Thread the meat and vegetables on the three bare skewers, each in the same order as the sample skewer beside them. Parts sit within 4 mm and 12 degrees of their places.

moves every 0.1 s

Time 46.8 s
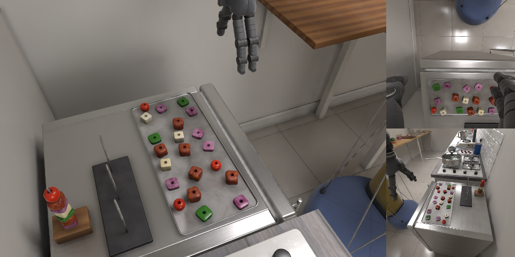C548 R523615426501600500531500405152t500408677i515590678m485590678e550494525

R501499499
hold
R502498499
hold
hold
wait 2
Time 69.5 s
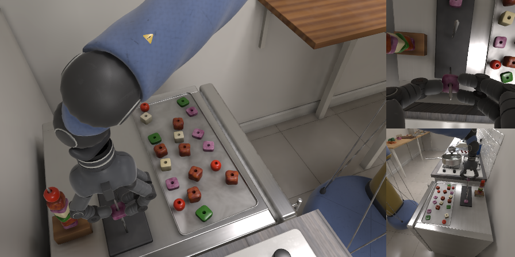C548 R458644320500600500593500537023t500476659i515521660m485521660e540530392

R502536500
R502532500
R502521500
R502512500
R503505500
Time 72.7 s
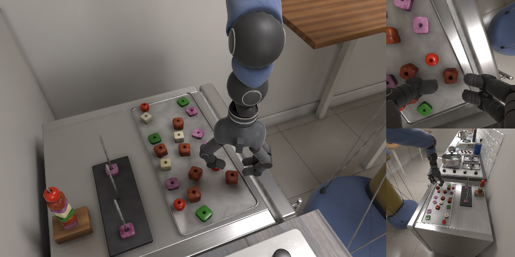C548 R521657357499600499600501490040t500468659i515530661m485531660e524528456

hold
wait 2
R501499500
R500499499
R500498499
hold
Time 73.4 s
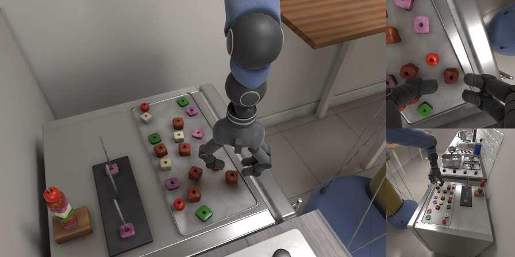C548 R520657356500600500600500490040t500468659i515530661m485531660e524528456

hold
R502511500
R502522500
R501524500
R500519499
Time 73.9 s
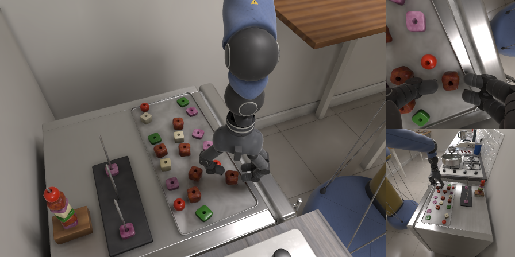C548 R521665357500600500600500490040t500468659i515530661m485531660e524534455

R501513499
R502508500
R502503500
hold
R501499500
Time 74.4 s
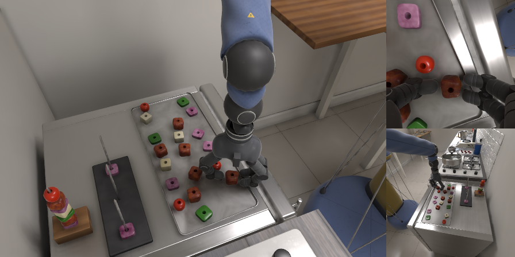C548 R521669357500600500600500490040t500468659i515530660m485531660e524537454

hold
Rt500507500i500495500m500496500
Rm500495500
Ri500495500m500495500
Rt500503500i500495500m500495500
Rt500497500i500495500m500495500
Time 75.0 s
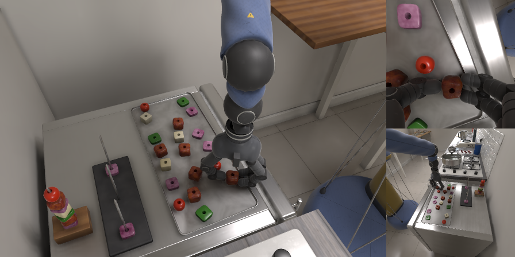C548 R521669357500600500600500490029t500474659i515525660m485526660e524537455

Rt500498499i500499499m500500499
Rt500500499i500499499m500499499
Rt500503498
Rm500498499
Rt500504499i500498499m500497499
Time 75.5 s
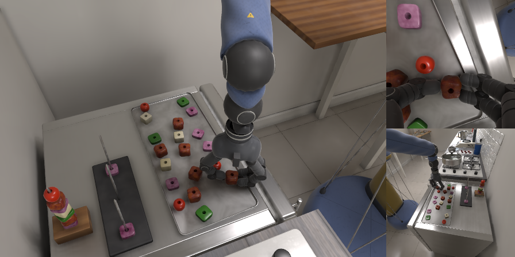C548 R520669357500600500600500490028t500473658i515524660m485524660e524537455

Ri500497499
hold
Rm500497499
R501496499
R500486499
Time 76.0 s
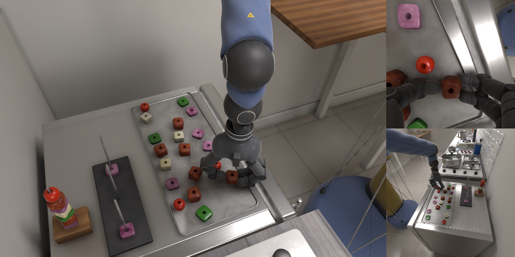C548 R520669357500600500600500490027t500474658i515523660m485524659e524537455

R498474498e501484499
R490466492500499500500e501478496
R480463486500497500500
R471465481501495500500
R466470478501493500500
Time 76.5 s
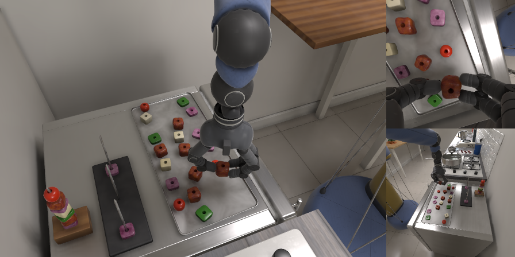C548 R511652351500600500600500495027t500474658i515523660m485524659e525525451

R463472475500491500500
R461474475500490500500e505485469
R461474476500490501500
R461473475500491501500
R461474475500491501500
